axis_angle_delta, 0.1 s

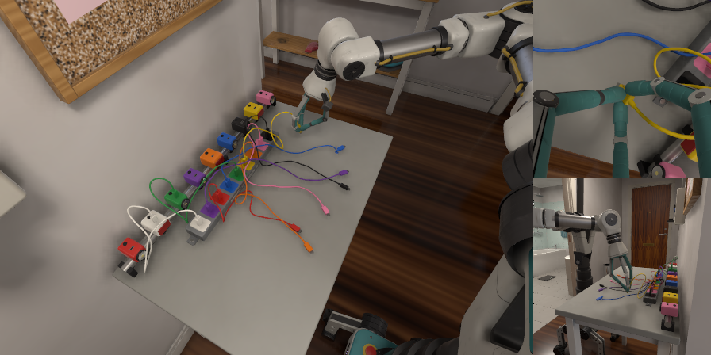R 526 -436 65, 25 2 -97, 96 10 25, 4, tips 0 -2 198, 10 5 199, -11 4 199. Base. Camera 277 201 681, 32 -53 -79, -88 -47 -4

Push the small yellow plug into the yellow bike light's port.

position: 2.1 1.3 0.0; rotation: 0.10 -0.89 -0.44 9.1; gripper: 0.1; thumb: 0.0 0.5 -0.2; index: -1.9 -0.5 -0.7; middle: 2.0 -0.5 -0.8
base: 0.0 0.0 0.0
